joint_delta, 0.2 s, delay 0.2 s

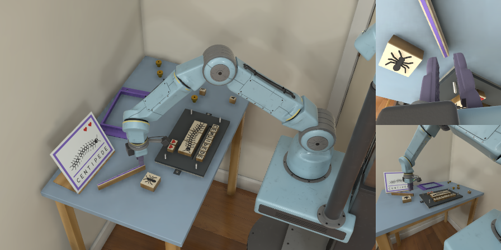R joints -14 49 14 87 -30 54 -25, 597 230 62, 0 0 -100, 72 -70 0, 18. Torso joints 462. Base. Camera 34 1140 1331, 27 -64 -72, -92 -39 0

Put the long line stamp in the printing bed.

R501519514487480499440500 B500500500
